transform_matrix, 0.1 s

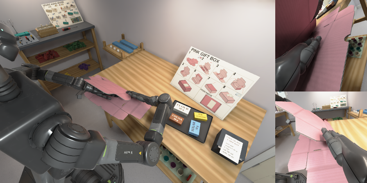R 422 -130 848, -59 46 -66, 43 87 23, 27, tips 54 105 74, 25 140 100, 4 153 102, -20 144 98, -40 123 85. L 403 89 776, 20 -26 -94, -54 77 -33, 30, tips 56 -104 74, 28 -144 97, 5 -154 101, -17 -144 98, -40 -123 85. Base. Camera 11 -474 1530, 56 41 -72, 58 -81 0
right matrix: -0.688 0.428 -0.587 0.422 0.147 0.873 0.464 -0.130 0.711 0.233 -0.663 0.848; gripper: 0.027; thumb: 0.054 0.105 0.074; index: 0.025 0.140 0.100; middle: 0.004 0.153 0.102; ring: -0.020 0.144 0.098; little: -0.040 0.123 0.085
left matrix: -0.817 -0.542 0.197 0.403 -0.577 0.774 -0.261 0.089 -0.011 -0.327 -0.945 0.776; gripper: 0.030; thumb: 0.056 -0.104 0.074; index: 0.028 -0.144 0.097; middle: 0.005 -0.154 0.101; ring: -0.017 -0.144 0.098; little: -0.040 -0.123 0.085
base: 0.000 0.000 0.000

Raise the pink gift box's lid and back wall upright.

right matrix: -0.793 0.358 -0.493 0.420 0.167 0.906 0.389 -0.131 0.586 0.226 -0.779 0.830; index: 0.025 0.139 0.101; ring: -0.020 0.142 0.100; little: -0.040 0.122 0.086
left matrix: -0.819 -0.557 0.141 0.399 -0.574 0.793 -0.202 0.089 0.000 -0.247 -0.969 0.760; gripper: 0.015; index: 0.027 -0.138 0.103; middle: 0.009 -0.139 0.115; ring: -0.017 -0.135 0.107; little: -0.041 -0.123 0.086
base: 0.000 0.000 -0.001
